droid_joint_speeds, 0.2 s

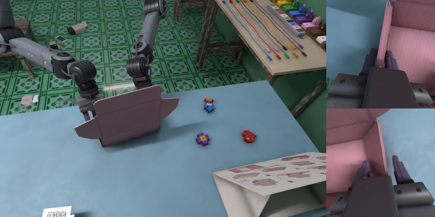R joints 12 15 -35 93 -2 -75 45, 534 -123 53, 45 -6 -89, -10 -99 1, 55. L joints 21 13 -45 81 1 -71 36, 560 103 24, 46 11 -88, -10 -98 -18, 26. Torso joints 495. Base. Camera 1027 -154 748, -51 33 -79, 48 88 6

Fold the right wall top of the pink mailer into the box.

[0.33, 0.20, -0.64, -0.27, 0.32, -0.14, 0.11, 0.46, 0.00, 0.00, 0.00, 0.00, 0.00, 0.00, 0.00, 0.72, 0.000, 0.000, 0.000, 0.00]
